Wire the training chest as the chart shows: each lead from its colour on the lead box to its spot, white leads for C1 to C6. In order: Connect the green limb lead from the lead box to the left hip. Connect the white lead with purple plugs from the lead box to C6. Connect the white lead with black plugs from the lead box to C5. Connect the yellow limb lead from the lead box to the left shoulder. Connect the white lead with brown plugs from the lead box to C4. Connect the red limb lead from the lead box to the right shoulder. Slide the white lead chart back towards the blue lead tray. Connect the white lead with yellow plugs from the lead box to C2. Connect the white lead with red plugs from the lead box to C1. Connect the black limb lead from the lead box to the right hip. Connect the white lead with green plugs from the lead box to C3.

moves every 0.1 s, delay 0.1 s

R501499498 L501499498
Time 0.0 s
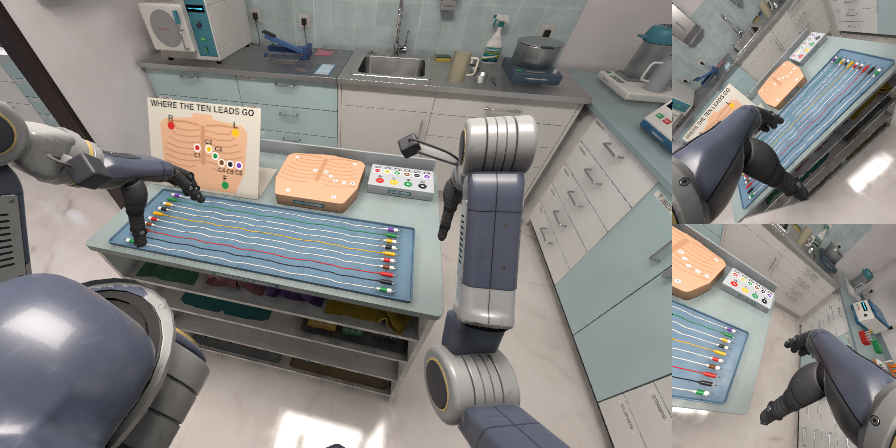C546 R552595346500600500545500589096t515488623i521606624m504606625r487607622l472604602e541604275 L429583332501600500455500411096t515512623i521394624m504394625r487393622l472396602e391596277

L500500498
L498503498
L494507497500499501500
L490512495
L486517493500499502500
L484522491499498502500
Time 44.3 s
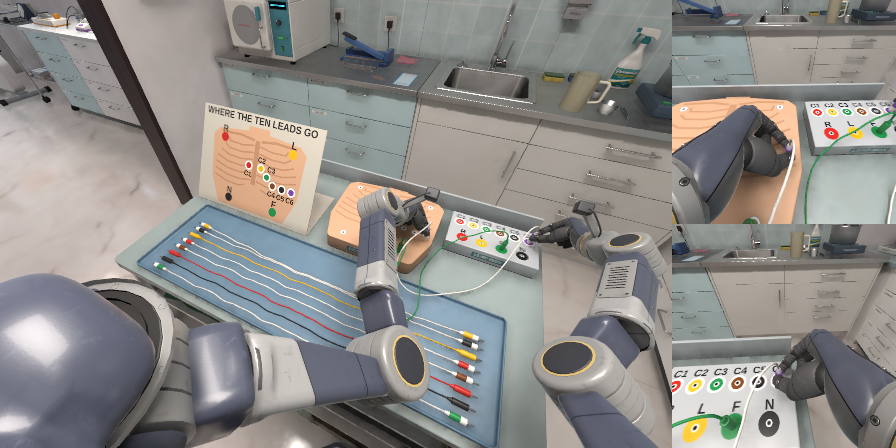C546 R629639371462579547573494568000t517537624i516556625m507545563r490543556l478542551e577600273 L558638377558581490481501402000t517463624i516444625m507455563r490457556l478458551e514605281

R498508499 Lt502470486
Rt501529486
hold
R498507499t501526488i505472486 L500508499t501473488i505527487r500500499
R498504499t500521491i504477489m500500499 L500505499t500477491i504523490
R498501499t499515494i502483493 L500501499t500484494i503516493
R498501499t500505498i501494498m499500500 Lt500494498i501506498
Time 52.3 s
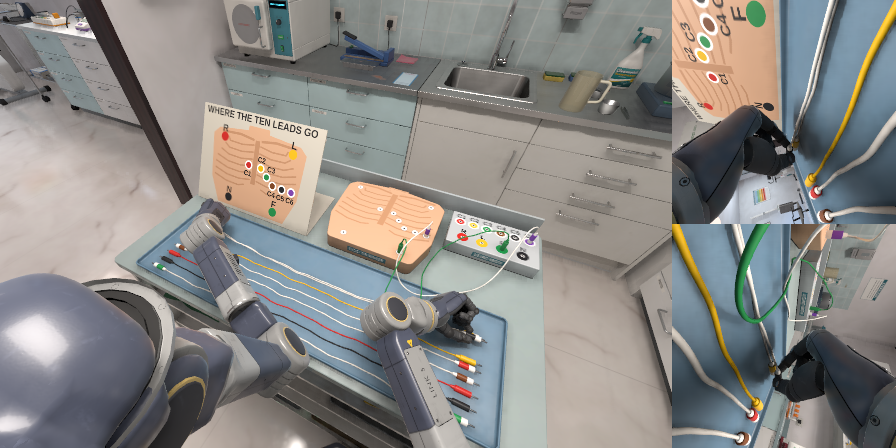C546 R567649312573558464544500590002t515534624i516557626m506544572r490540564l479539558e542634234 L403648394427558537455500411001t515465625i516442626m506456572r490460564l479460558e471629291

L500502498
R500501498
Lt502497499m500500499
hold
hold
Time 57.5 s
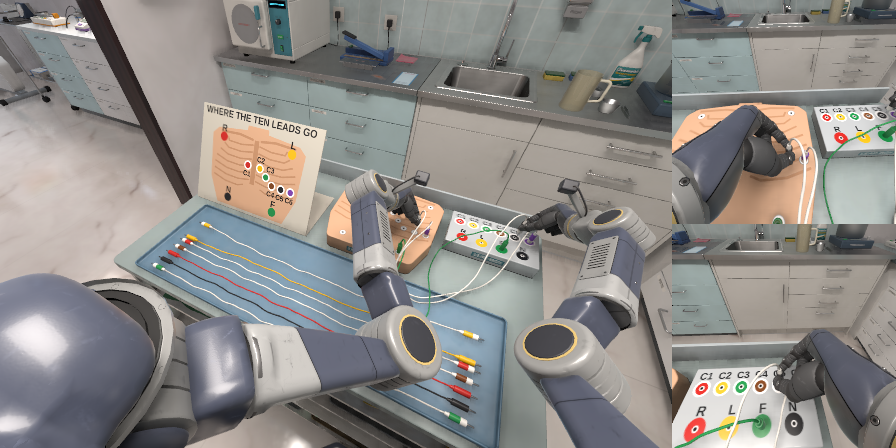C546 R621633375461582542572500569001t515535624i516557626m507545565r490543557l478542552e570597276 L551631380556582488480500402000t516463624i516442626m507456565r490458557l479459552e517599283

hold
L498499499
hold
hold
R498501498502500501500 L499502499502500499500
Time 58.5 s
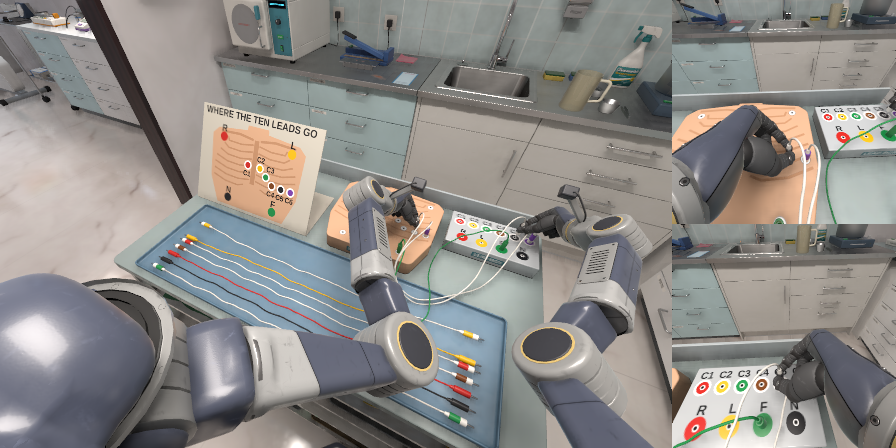C546 R620635374459580544572499569001t515535624i516557626m507545565r490543557l478542552e570598276 L551633380558581491480504402000t516463624i516442626m507456565r490458557l479459552e516601282

R499502499 L499503499
R499503499 L499503499t500493498r500500501
hold
Ri501492497
R499501499t500508498i501491497m500500499
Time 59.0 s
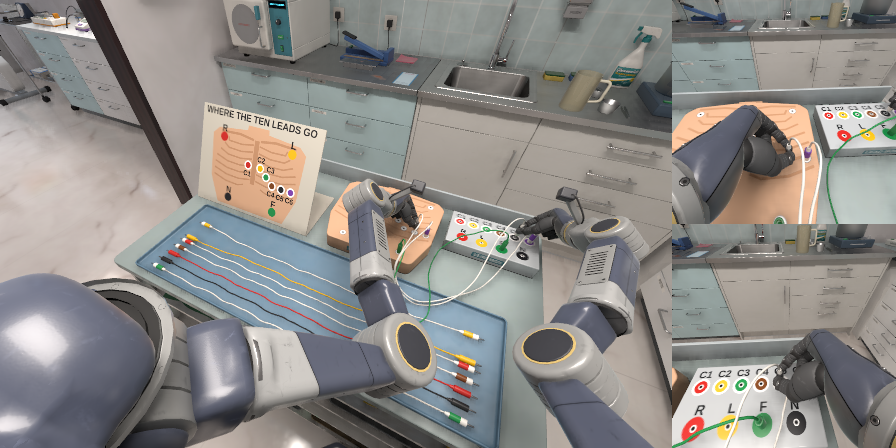C546 R620636375460580544572498569001t515535624i516557626m507545565r490543557l478542552e570598276 L551635380558581491480504402000t516463624i516442626m507456565r490458558l479459552e516601282

Rt501509497i502490496r500500499l501500499
Rt501511497i502489496m500500499
Rt501513496i502487495m500500499l500500499
Rt501511497i501489497
R499500499t502516495i503484494 L500501499t500491497i501510497
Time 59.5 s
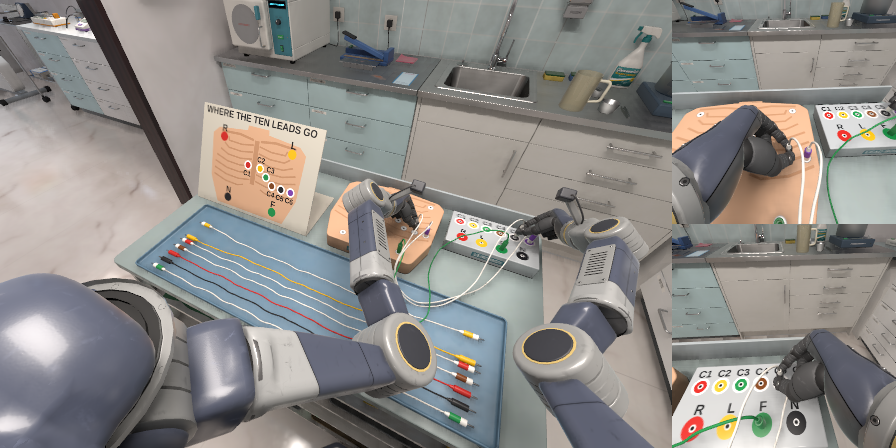C546 R620636375460580544572498569000t515535624i516556625m507545563r490543556l478542551e570598275 L551635380558581491480503402000t516463624i516442626m507456565r490458558l479459553e516601282

R499502499t502517494i503483493 L500503499t500486495i502515495r500500499
R499505499499500499500i503483493 L499506499t501483494i503517494m500500499l500500499
R499507499497500498500t502520492i503480491 L499507499t502480492i504521491r500499498
R498508499496500497500t503524491i504477490 L500508500t502477490i504524489m500499498
R498509500495500496500t504527489i504474487 L500509500t503474488i505526487
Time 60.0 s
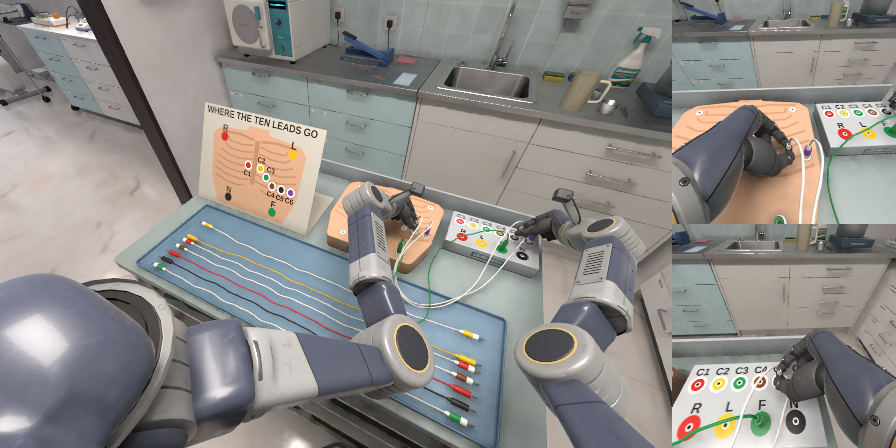C546 R621637375461582542572499569000t515536624i519556626m507545562r490543556l478542551e571598276 L551637380558581491480504402000t516462624i517443626m507456564r490457557l478459552e516602282

R499509500495500496500t504529487i502471484 L500510500t502471487i504529485
R499511500496500497500t504530486i504469483 L500511500t503470486i504531484
R498513499497499498500 L500510500i506531484
Lt503470485l500499499
Rt505531485
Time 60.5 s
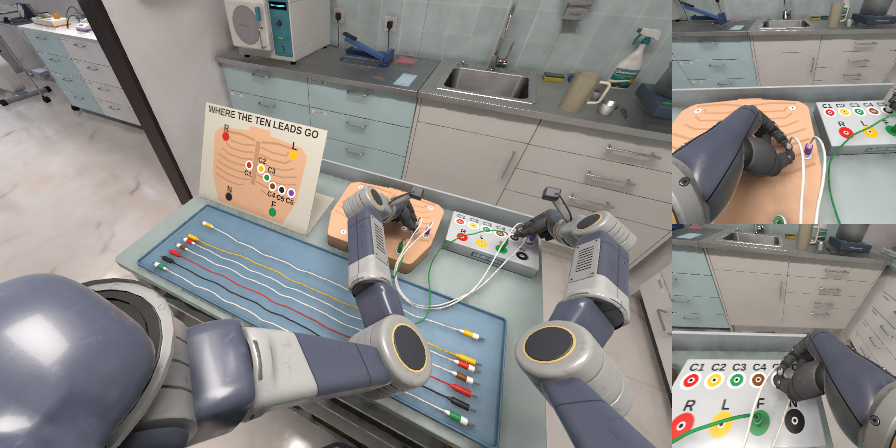C546 R621639376467586538572497569000t514537624i517556625m507544562r490543556l478542551e571598277 L551638381559581492480504402000t516462624i516443625m507455563r490457556l478459551e515603283

R499509499498500501500 L499509500
R499509499
hold
R499508499t504527488i505472486r500501499 L499508500t501474488i505528486
R499504499t503523491i504476489 L499504500t501479491i504523490
R499501498t503521492i503478490 L499502500t500486495i502515494
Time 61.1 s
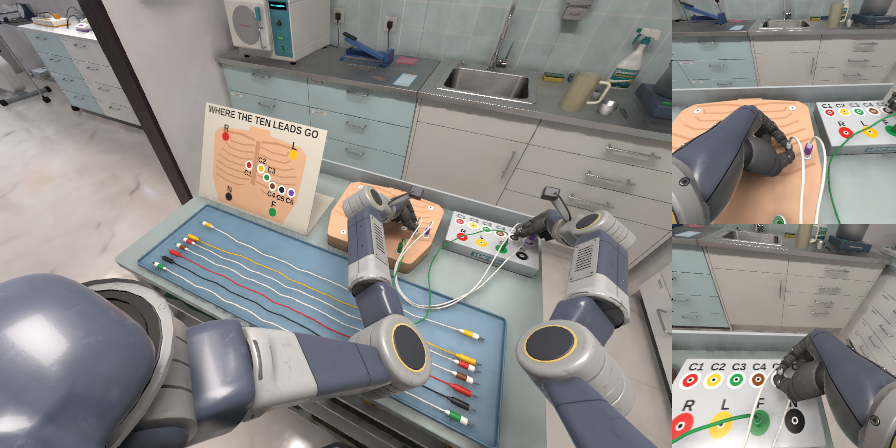C546 R621639376467586538573498569000t514537624i517556626m507544562r490543556l478542551e572597277 L551638381559581492480504402000t516462624i516443626m507455563r490457556l478458551e515603283

R499501498t502513495i502486494m500500502r500498502l501500501 L500501499t500496499i500504499
Rt502501499i500499498m500499507r500498504l501498505 Lt500501500i499499500
Rt501494501i498506500m499499512r500498509l501497506 L499502499t501501500i500498500
Rt501493501i499506500m499500511l501498506 Lt501502500i500497500
Rt501493501i499506500m499501508r500499505 Lt500504500i500496500m500500501r500500501l500501501
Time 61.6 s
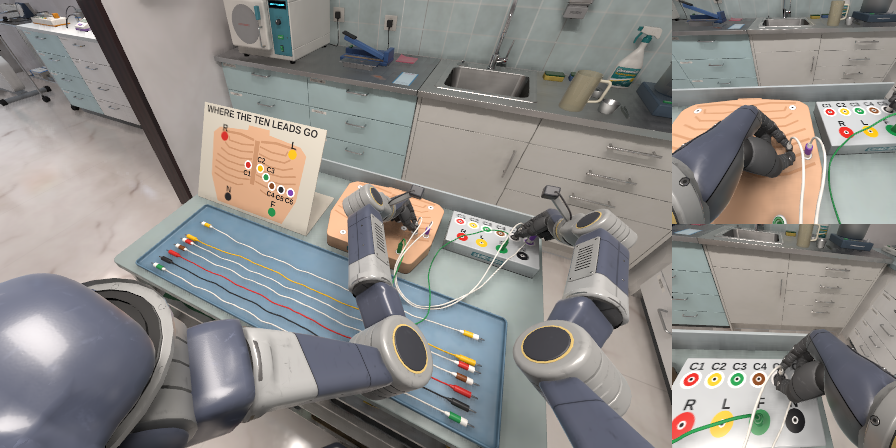C546 R620639375466587537572499569001t514535624i516559625m507543567r490541560l479539555e570598276 L551638380558581491480504402002t516464624i516441626m507455563r490457556l478458551e515603282

Rt500498500i499502500m500501505r500500502 Lt499505500m500502504r500502503l500502503
Rm500502504l500500501 Lm500503505r500501503l501502505
Ri500499500l500500501 Lt499502500m500501504r500502506l501503504
Lm500500503r500500504l501501505
R501500499 L499499499m500500502r500500504
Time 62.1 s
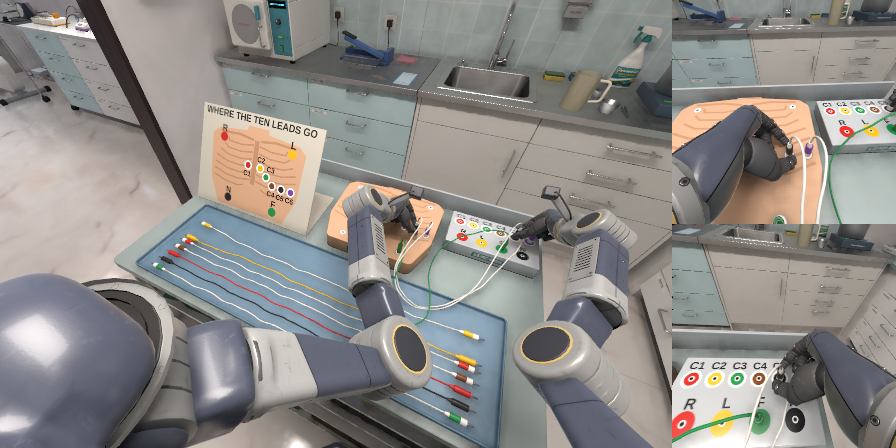C546 R620639375466587537572499569009t515530624i515564625m506544576r490541566l479539559e570598276 L551638380558581491480503402008t516470624i516437626m507457568r490459560l478460555e515603282

R501498498m500501501 L499497499m500500502r500500502
R502494496m500501500 L496493500m500500502r500500502l500500502
R502489494 L490487500m500500502
R500485491500500499500m500500499 L481482500501500502500m500500502r500501501e502494505
R496483487498499497500 L470480500502501507500m500500502r500501501e501494507
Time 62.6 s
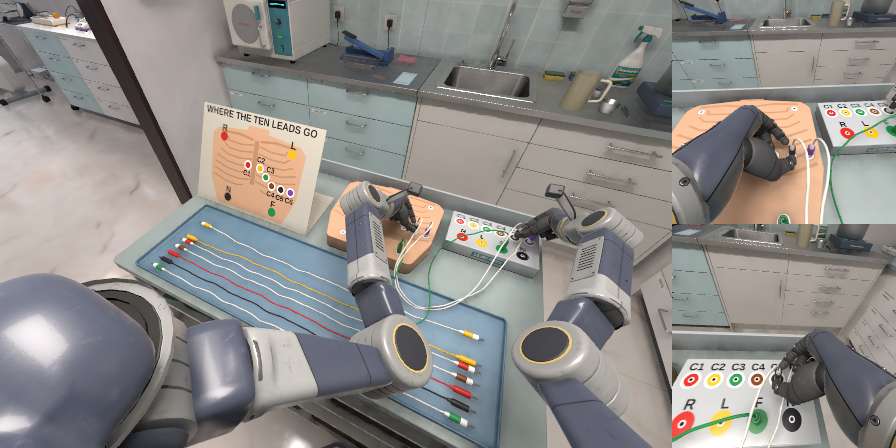C546 R621637373466587537572499569009t515530624i515563625m506545576r490541566l479539559e570598276 L548636380558581491480503402008t516470624i516436626m507457571r490459565l479461559e515603282

R491483484496498494500t500501500i500498500m500499499 L460482499503502511500t500499500i500502499m499499503e498498509
R486484481494497492500t501505499i501496499m500499498e482509499 L453486499504502512500t500496499i500506498m499499502l500500499e495502510
R481487478492496491500t500503500i500497500m500499499 L450489499504503513500t500497500i500503500l501500500e493504511
R477490475492496490500t500504499i500497499m500500499 L450492499504503512500t500497499i500503499e491505512
R475493474492497490500t500499501i500501501 L450495499503502511500t500494498i501506498m500500498r500500498l500500498e490506512
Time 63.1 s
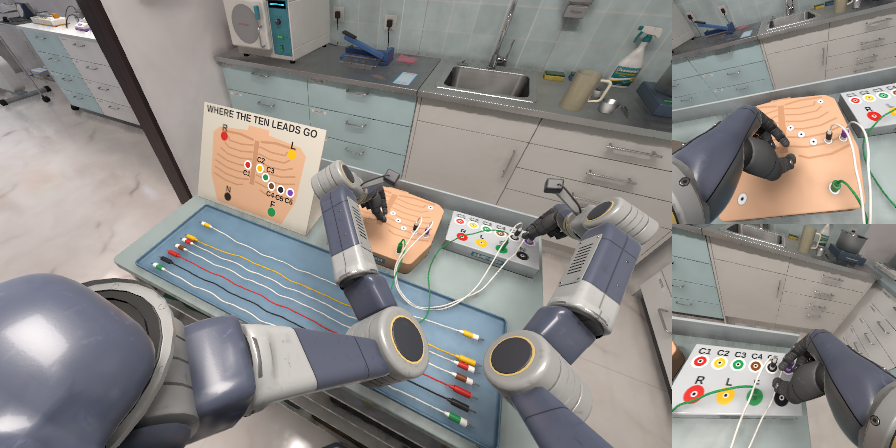C546 R616628364476593528569497572003t515533624i516560625m506544574r490541566l479539559e560604275 L526627380541591495476506403003t516467624i516441625m506456574r490460566l479461559e514602285

R474495473493497491500t500501500i500499500 L450496498503502511500t499502500i499499500m500500501r500500501l499500500e488506513
R473496473493497491500t500499501i500502501 L449498498503502511500t500499500i500501500m501500500r499500500l499500500e487507514
R472498474493497491500i499500500 L449499498503502510500t500496499i500504499m500500498r500499498l500499499e487507514
R472500474493497492500 L450500498503502509500t501491498i502509498r500500497l501499497e486506514
R472501474493497493500 L450501498503502509500i501507498m500500497r500500497
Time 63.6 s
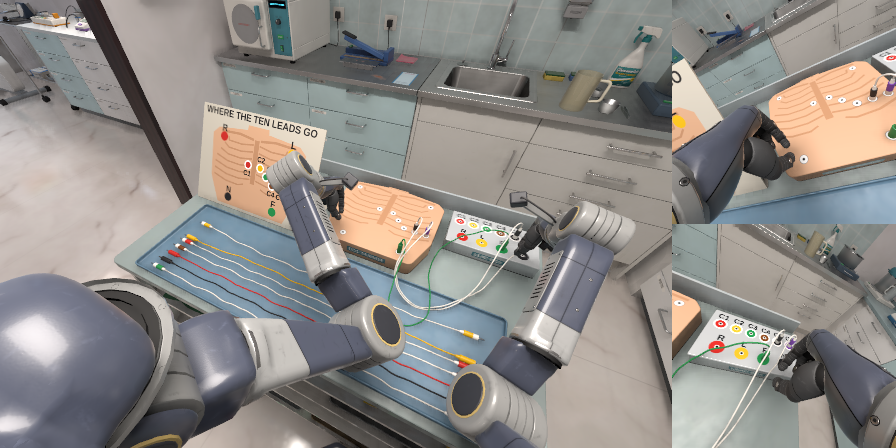C546 R602626349492599515565494576004t515533625i516561626m506544574r490541566l479539559e549615267 L497626380521598500471507404000t515464623i516444624m506456573r490460565l478461559e507606292

R472501474494497493500 L450501498503502510500t500505502i499493502m500501500r500501500l501500500
R472502474494497492500 L450502498503501510500t499507502m500500502r500500502l500500502
R473503473494497492500 L450502498503501509500t499506502m500500503e483505514
R473504473493497493500 L450503498503502509500r500500502l500500502e482504514
R473504474493498493500 L450504498503502509500m500500502r500500502e480505513
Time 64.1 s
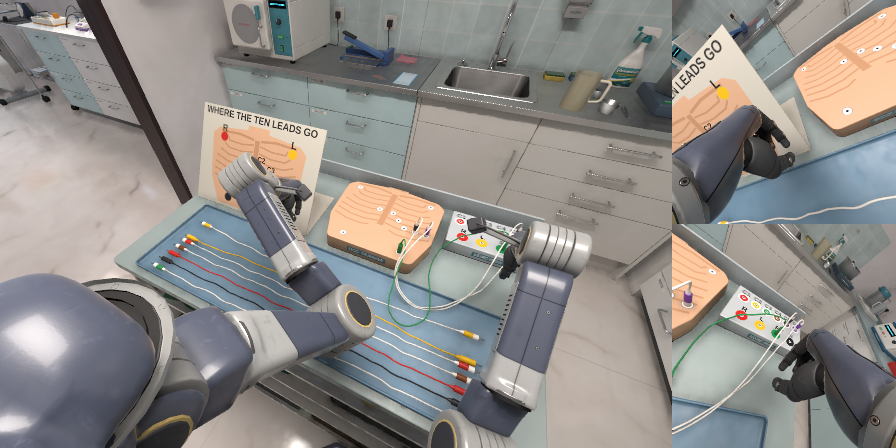C546 R588627335507600504559493580004t515533625i515560626m506544574r490541566l479539559e542624255 L469627380503600506467507406002t515466624i516441625m506456573r490460564l479460558e498610300

R472505475494498492500 L450504498503501510500m500500501l500501501e479506512
R472506474494497492500 L450505498503501510500e478506511
R473507474493497492500 L451506498503502510500e478505509
R474508474493497492500 L451506498503502510500e478505508
R475509474493497491500 L451507498504502511500e478506506
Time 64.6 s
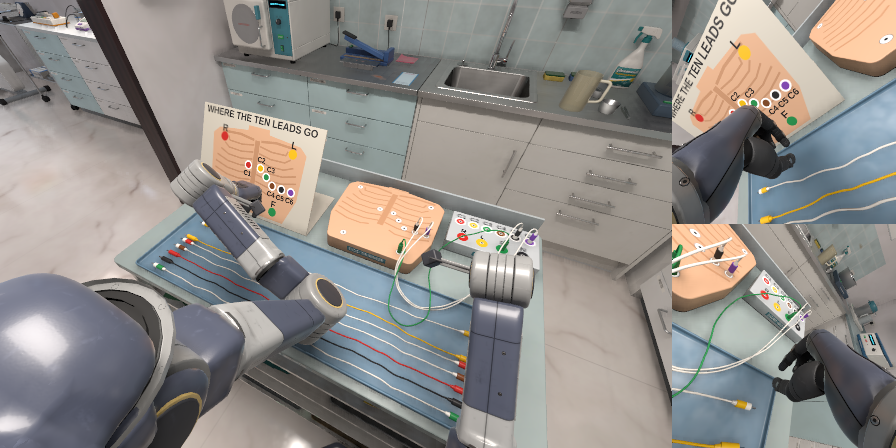C546 R573630320522597493554494584004t515533625i515560626m506544574r490541566l479539559e539631242 L440630380485598512463505407003t515467624i516440625m506456574r490460566l478461560e486613306

R476509474492497490500 L451509498504502512500e479507504
R478510476492497490500 L453510499504502513500
R482512479492497491500 L456511499505502513500
R487513482492497491500 L461512499505502513500
R491514485492497490500 L467513499504502514500
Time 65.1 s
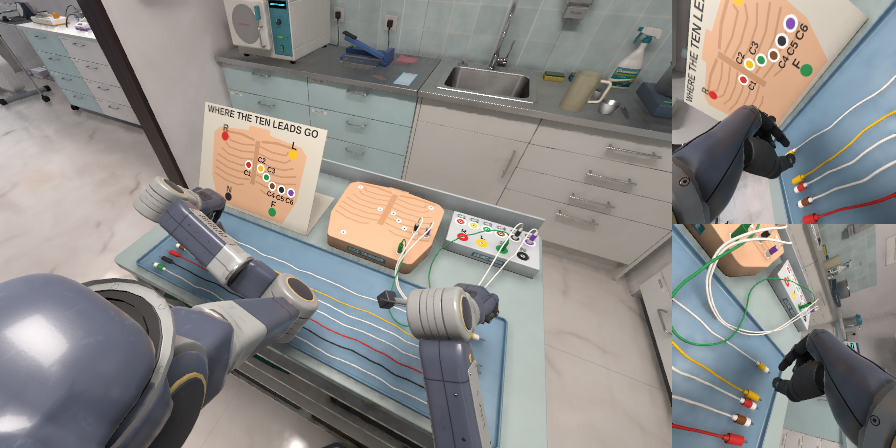C546 R561636307540590481548496587004t515533625i515560626m506544574r490541566l479539559e540635231 L413635381464591520458503409003t515467624i516440625m506456574r490460566l478461560e474617308

R496514488493497490500 L476514501504503514500
R500512492494497492500 L485512501505502512500
R501506496 L494507500503501507500
L499501499
R501500499500500500500
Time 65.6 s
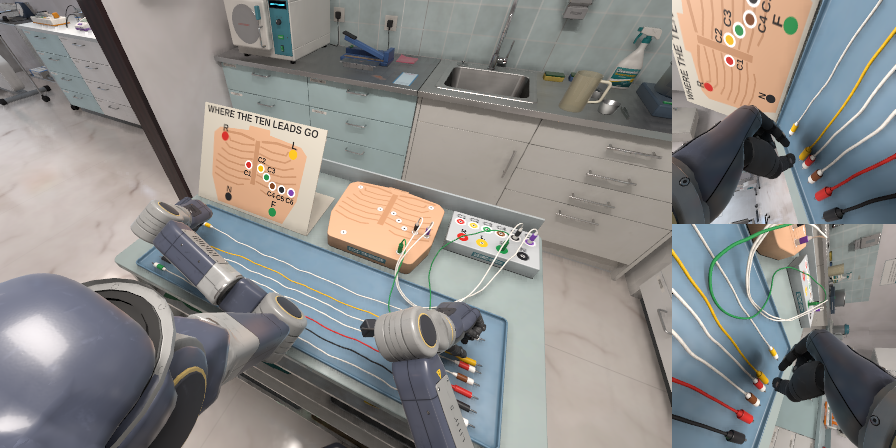C546 R560642302554580474544500590004t515533625i515560626m506544574r490541566l479539559e542636226 L400642382447580527454500411003t515467624i516440625m506456574r490460566l478461560e470623302

hold
hold
R500499499
R501500499 L502499498e503498502
hold
R502500498
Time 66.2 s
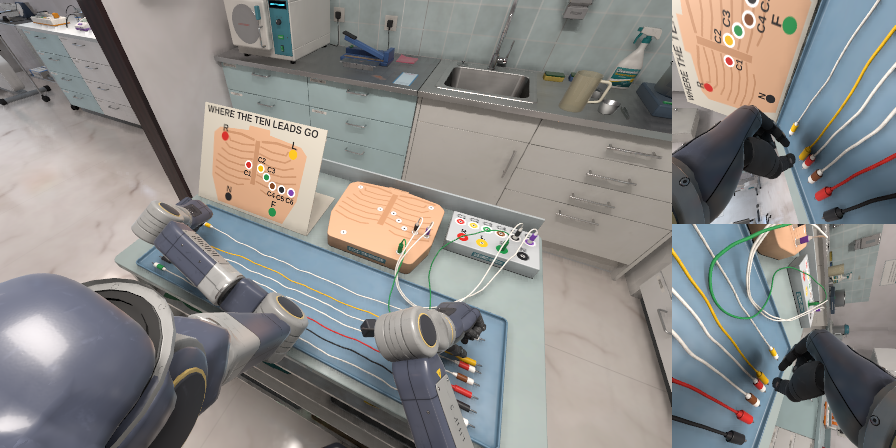C546 R560642302554580474544500590004t515533625i515560626m506544574r490541566l479539559e542636226 L400642382446580527454500411003t515467624i516440625m506456574r490460566l478461560e471623302

hold
hold
R502509499498500495500 L498508502503500505500
R505518499495500491500 L496517505505500509500
R505518499495500489500 L497518503506500511500
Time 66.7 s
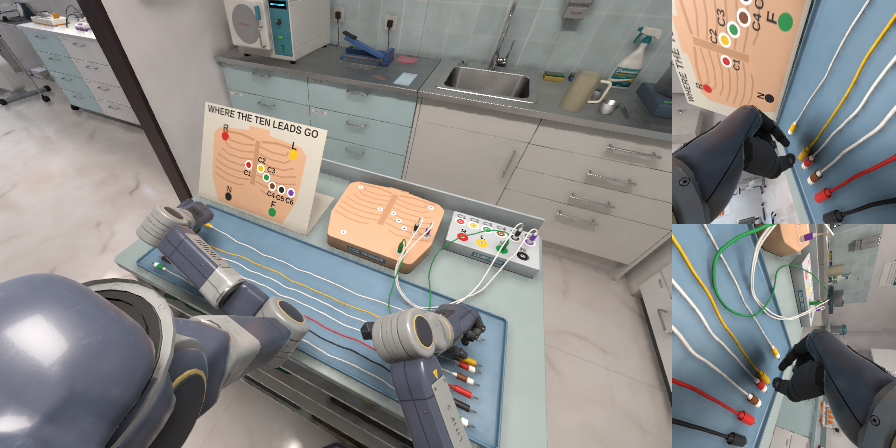C546 R561644302558576472544500590004t515533625i515560626m506544574r490541566l479539559e542636225 L399645383443576529454500411003t515467624i516440625m506456574r490460566l478461560e471624301

R503515499495500489500 L498515501506500511500
R501513499495500490500 L499512500505500510500
R500510499496500492500 L501509499504500509500
R501507501498500495500 L502507501503500505500
R503506503t502500500 L503505503
